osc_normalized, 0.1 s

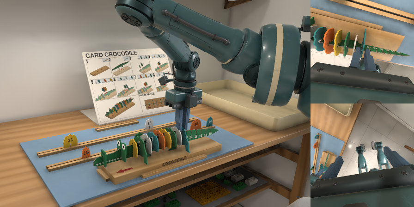R 415 39 329, 0 0 -100, 0 -100 0, 110. L 223 429 102, 1 0 -100, 75 -66 0, 12. Base. Camera -684 311 469, 93 21 -31, 24 -97 4

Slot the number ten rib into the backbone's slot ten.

[0.000, 0.000, 0.000, 0.000, 0.000, 0.000, -1.00, 0.006, -0.001, 0.056, 0.000, 0.000, 0.000, 0.77, 0.000, 0.000, 0.000]
